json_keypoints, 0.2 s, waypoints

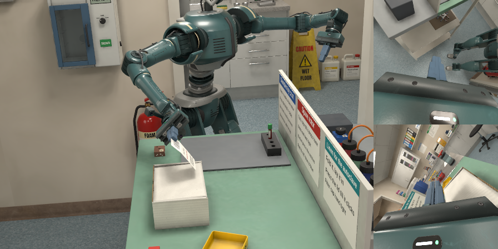R 495 -777 1098, 69 -73 0, -52 -49 -70, 0. L 481 209 1110, -4 -63 -77, -100 5 1, 0. Base. Camera 1504 -1818 1716, -63 69 -37, 75 65 -7
{"right": {"points": [412.3, -690.2, 1097.8, 500.1, -772.3, 1104.8, 489.5, -782.3, 1090.6]}, "left": {"points": [485.9, 285.2, 1202.4, 470.9, 209.5, 1109.9, 490.9, 208.5, 1109.7]}, "base": [0.0, 0.0, 0.000]}

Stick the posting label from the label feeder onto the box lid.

{"right": {"points": [420.8, -700.6, 1078.9, 508.4, -783.0, 1085.6, 498.0, -792.8, 1071.6]}, "left": {"points": [486.0, 285.1, 1202.6, 471.0, 209.4, 1110.1, 491.0, 208.4, 1109.9]}}
